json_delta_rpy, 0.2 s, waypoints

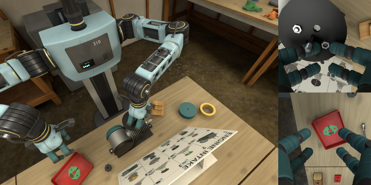R 411 -266 216, 0 0 -100, 100 0 0, 41, tips 18 -29 131, 19 29 131, -19 28 131, -19 -29 131. L 463 35 182, 0 0 -100, -49 87 0, 10, tips 19 13 109, 19 -13 109, -19 -14 109, -19 14 109. Base. Camera 706 -87 723, -54 28 -79, 54 84 -7

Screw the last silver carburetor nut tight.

{"right": {"position": {"x": 0.1, "y": -0.2, "z": -0.1}, "rotation": {"roll": -0.1, "pitch": 0.0, "yaw": 0.0}, "thumb": {"thumb_x": 0.0, "thumb_y": -0.2, "thumb_z": 0.0}, "index": {"index_x": 0.0, "index_y": -0.1, "index_z": 0.0}, "middle": {"middle_x": 0.0, "middle_y": 0.2, "middle_z": -0.2}, "ring": {"ring_x": 0.0, "ring_y": -0.1, "ring_z": -0.2}}, "left": {"position": {"x": -0.1, "y": -0.2, "z": -0.1}, "grip": 0.07, "thumb": {"thumb_x": 0.0, "thumb_y": -1.0, "thumb_z": 0.0}, "index": {"index_x": 0.0, "index_y": 1.0, "index_z": 1.6}, "middle": {"middle_x": 0.0, "middle_y": 1.0, "middle_z": 0.0}, "ring": {"ring_x": 0.0, "ring_y": -0.9, "ring_z": 0.2}}}
